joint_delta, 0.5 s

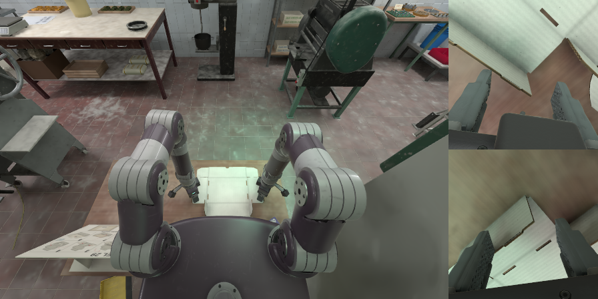R joints 2 26 66 85 -4 5 -59, 332 -200 84, -3 0 -100, -87 50 2, 70. L joints -6 42 38 106 2 -5 -56, 327 162 84, -3 1 -100, -87 -50 2, 70. Torso joints 888. Base. Head 0 54. Camera 12 0 914, 58 0 -81, 0 -100 0

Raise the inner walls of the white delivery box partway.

R579535458470514557407501 L592519470474488560421499 E499500
